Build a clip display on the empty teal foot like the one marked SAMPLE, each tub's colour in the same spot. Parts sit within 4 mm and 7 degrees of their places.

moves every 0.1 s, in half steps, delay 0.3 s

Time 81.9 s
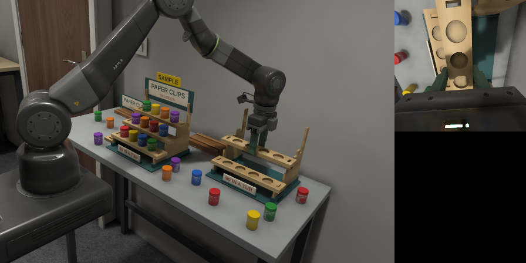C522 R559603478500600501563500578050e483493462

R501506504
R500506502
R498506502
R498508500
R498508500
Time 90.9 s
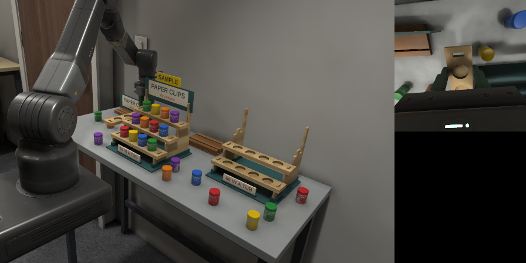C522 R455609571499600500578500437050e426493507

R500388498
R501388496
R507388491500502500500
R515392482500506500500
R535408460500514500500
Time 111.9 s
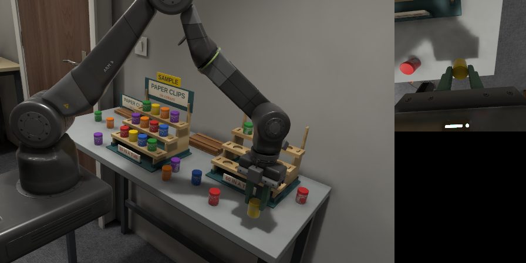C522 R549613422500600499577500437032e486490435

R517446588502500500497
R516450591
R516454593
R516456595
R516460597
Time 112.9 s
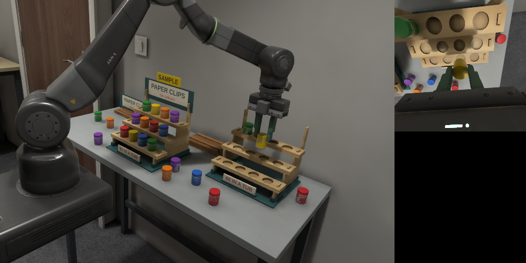C522 R559587471500600499577500437032e477487456

R509516561502500500497
R503520534
R500510512
R498500502
hold
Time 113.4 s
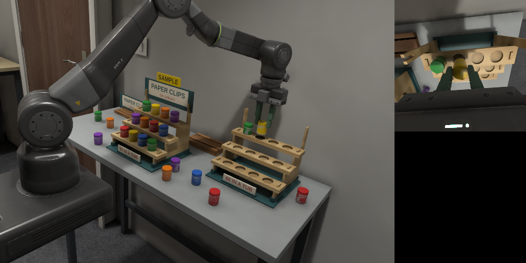C522 R564586493499600500577500437032e481494467

hold
R496500499500500498497
R496504499498500498497
R496508499
R498510498
R498508498500500500497
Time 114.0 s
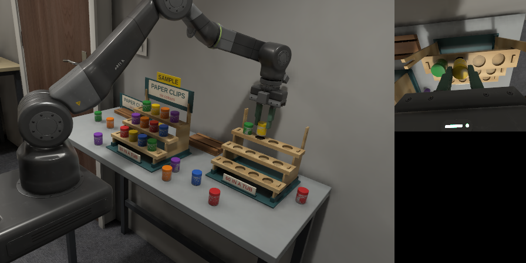C522 R564587494500600500577500437032e481495468

R496508499500500500497
R496508501500500500497
R498508500
R498506500
hold
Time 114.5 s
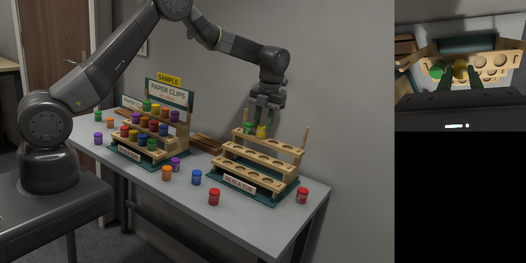C522 R564590494500600499577500437032e482495469

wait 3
R498498500500500500510
R498498500500500500508
hold
hold
R496482499
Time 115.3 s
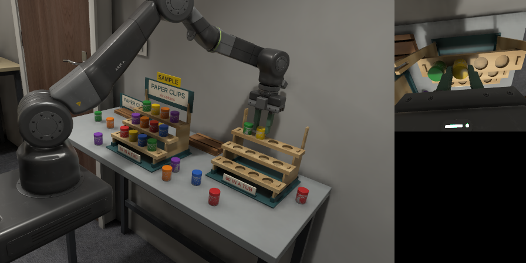C522 R564592494500600499577500437032e482496469

R496454499
R489438496
R473446492
R449466485
R424492479
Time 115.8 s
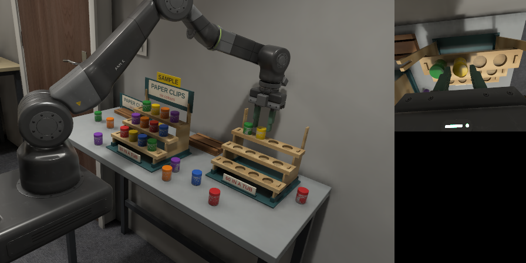C522 R564585494500600499577500437040e480493468

R407512471
R403524470
R405532472
R405536472500500500500
R407538471
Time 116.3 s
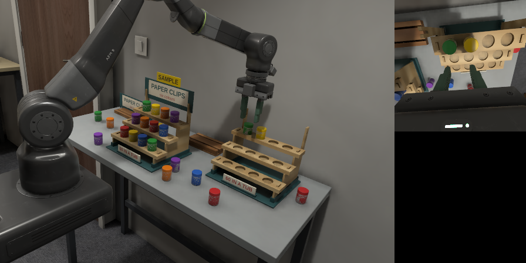C522 R546582488500600499577500437040e466480462

R407540471
R409544473
R409546473
R411546473
R411548473
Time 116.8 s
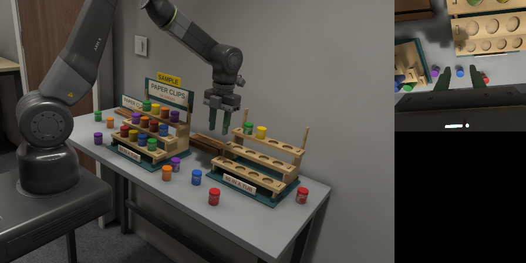C522 R523592481500600499577499437040e455474459

R415550472
R415552474
R426550479
R443546482
R466532489
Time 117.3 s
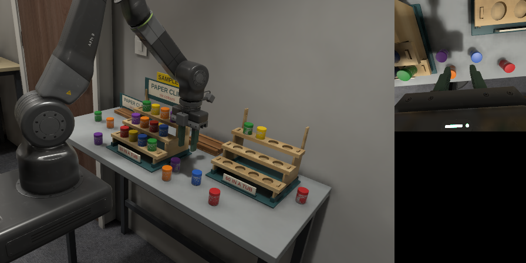C522 R497607474500600499577499437040e448471459

R485514496502500500500
hold
hold
hold
hold
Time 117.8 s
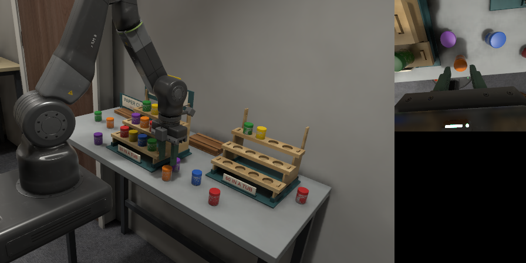C522 R487615471500600500577500437040e449472462

hold
R500500498
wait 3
R500516498500500502504
R500534498
R500538500
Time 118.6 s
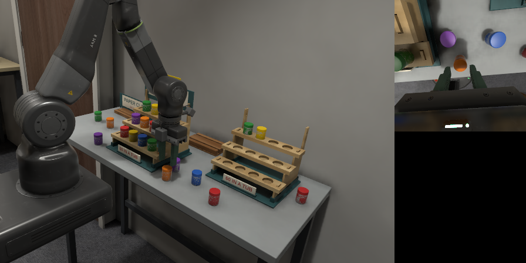C522 R487615470500600500577500437040e449472461

R498532500
R498518500
hold
hold
hold
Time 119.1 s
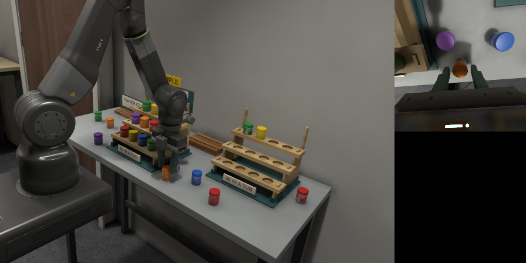C522 R487623470499600500577501437044e456477466

R498500498
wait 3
R500498500500500500485
hold
hold
R498500498
hold
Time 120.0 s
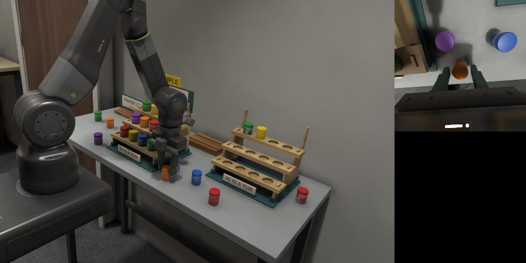C522 R487623470499600500577501437044e457477467

hold
R500484500
R506456499500500500497
R524436500500500500497
R551428501500500500497
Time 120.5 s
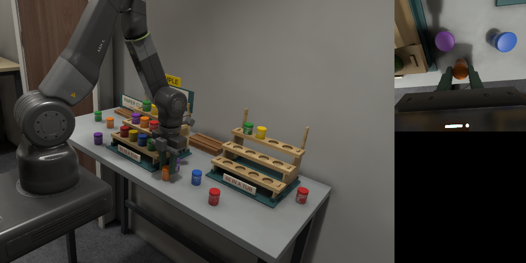C522 R487622470499600500577501437032e456477466

R573432501
R585440501
R589448503
R592452504
R594456506
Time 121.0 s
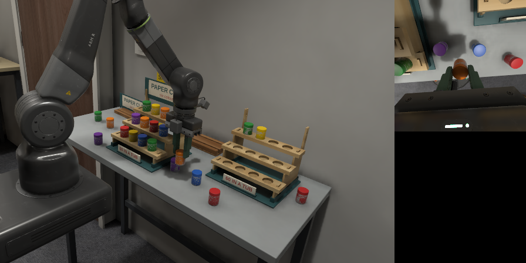C522 R502605471499600500577501437032e450471456

R594460506500500498500
R594462508
R597464510500500498497
R597468512500500498497
R597470514
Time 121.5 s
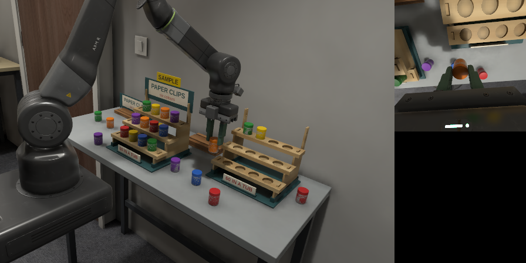C522 R526594472499600500577501437032e457474455

R598472518
R596474522
R593480529500500500497
R592488535500500498497
R576500537500500498497
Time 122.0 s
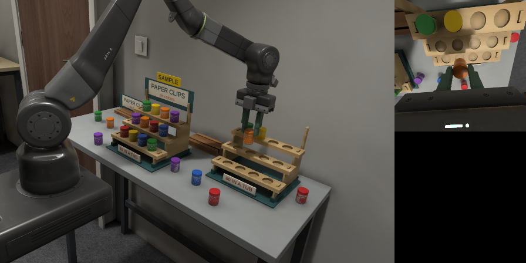C522 R555586477499600500577500437032e475485459

R552514537502500498497
R526516526502500498497
R508508511500500498497
hold
R498498500500500500497
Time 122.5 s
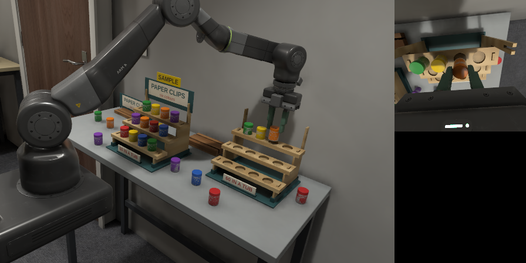C522 R573587486500600500577500437032e487499465

R498498500502500500497
R498500500500500500497
R496500499500500500497
R496504499500500500497
R496508499500500500497
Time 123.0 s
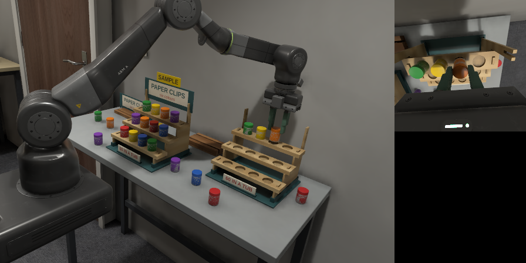C522 R574587486500600500577500437032e488500465

R496510501500500500497
R496510501500500500497
R496508501
R498506500
hold
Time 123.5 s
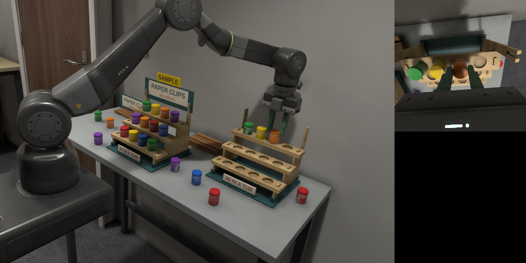C522 R574590486500600500577500437032e488500466

R498498498502500500497
hold
hold
R498498500500500498508
hold
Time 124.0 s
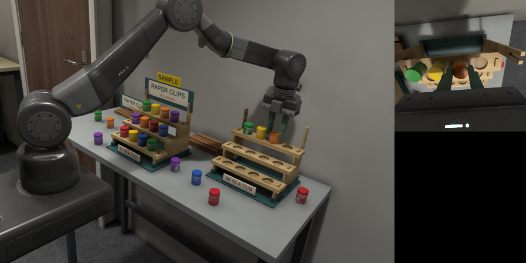C522 R574591486499600501577501437032e489501466

hold
hold
hold
hold
R496482501
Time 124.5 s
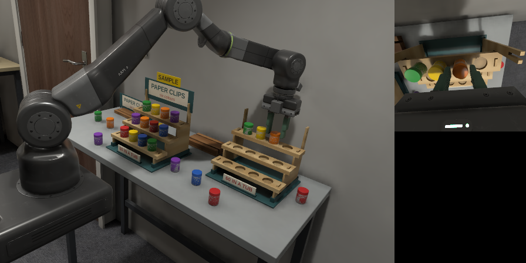C522 R574591486500600500577500437040e488501466

R496454501
R488438500500496500500
R471444498500488500500
R445466498500480500500
R419492500500472500500
R401514501498468500500
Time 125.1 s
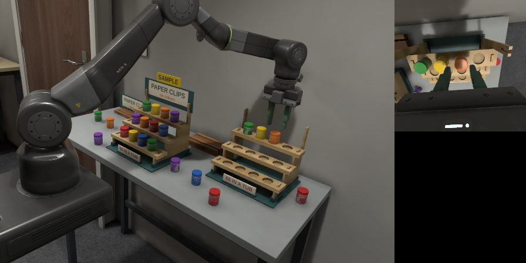C522 R571581486500600501580500440040e484496464

R399526499498466500500
R399532499500466500500
R401536499500466500500
R403540500500466500500
R405542500500466502500
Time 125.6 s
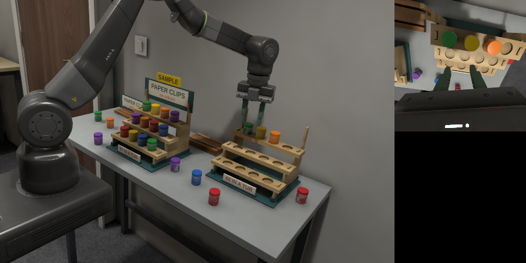C522 R549583486500600500593500463040e471484462

R405544498500464502500
R405546498500464500500
R407546500500466500500
R407548500500466500500
R409550499500466500500
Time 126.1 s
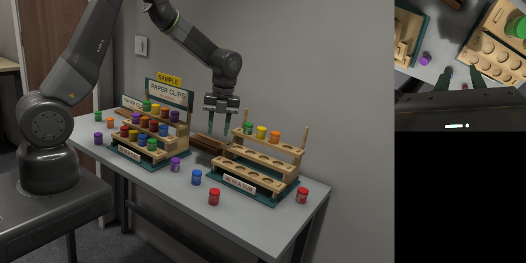C522 R524595486500600500600500495040e459476462

R411554497500466500500
R423552497500470500500
R441546499500476502500
R462532500500486502500
R484514498500494500500
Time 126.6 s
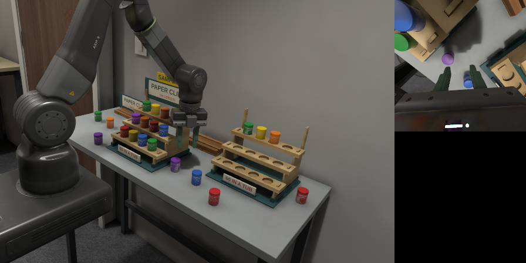C522 R498611485501600500596499529040e451474466

R496502499
hold
hold
R500516500500500500504
R500532498
R500538498
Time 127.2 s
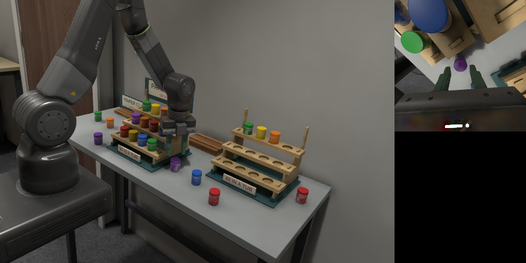C522 R493615486500600500593500536040e451476469

R500532500
R498518500
R498506498
hold
hold
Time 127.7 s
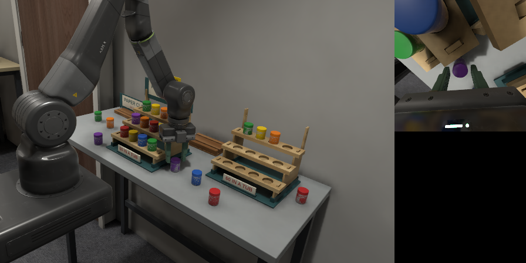C522 R493623486500600500593500536044e457480474

hold
hold
R498498500500500500485
hold
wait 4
R500482498500502500500
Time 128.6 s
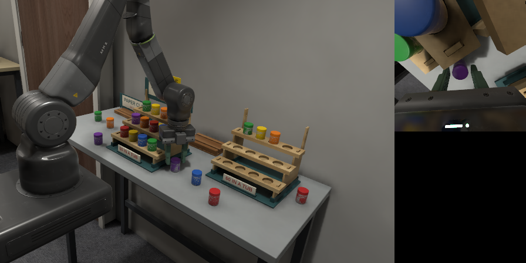C522 R493623486500600500593500536043e457480474

R502454498500504500496
R515432492500508500500
R538424482500518500500
R561428475500526500500
R574436469500528500500
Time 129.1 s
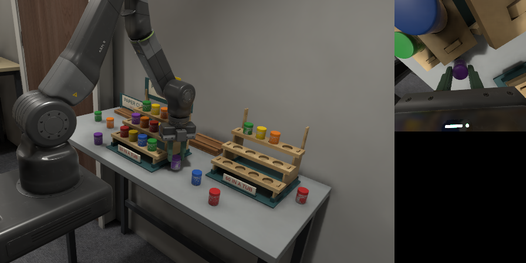C522 R493619486500600500594500534032e454478471

R580442468500530500500
R584448469500530500500
R588452469500528500500
R591456470500528498500
R591458472500528498500
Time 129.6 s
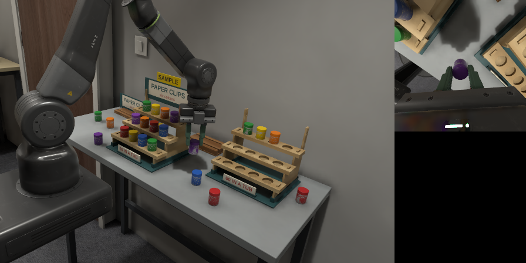C522 R510601479499600500599500512032e452472459

R591462474500530500500
R593466476500530500500
R596468480498528498500
R597470485498528498500
R598472491500528498500
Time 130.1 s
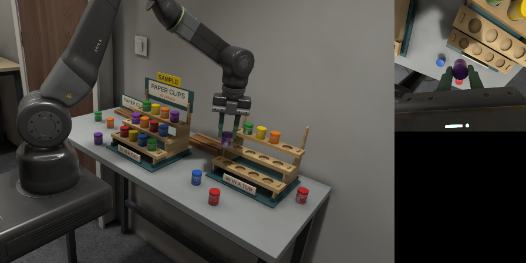C522 R535589471499600501599501485032e462476455

R599476499502530498500
R598482510500530500500
R595492524500528500500
R587504542500528498500
R565518545500524498500
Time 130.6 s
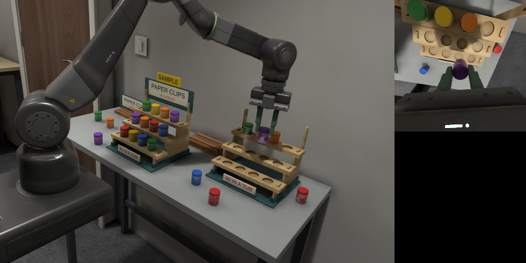C522 R565581468500600500590500456032e482490456

R540532535500518498500
R517530520502512498500
R503514508
hold
hold
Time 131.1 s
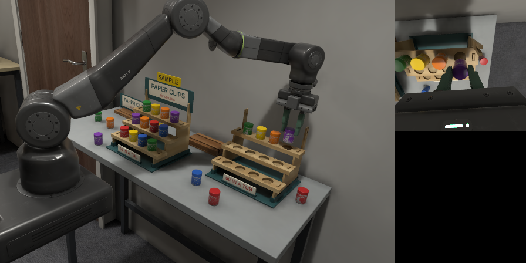C522 R583585477499600499579500439032e494505462

hold
hold
hold
R496496501
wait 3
R496500501
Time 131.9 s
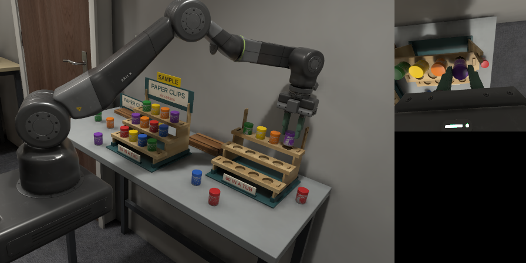C522 R583587478500600500578500437032e494506462

R496504499
R496506499498500500500
R496506501
R498508500
R498508500
R498508498
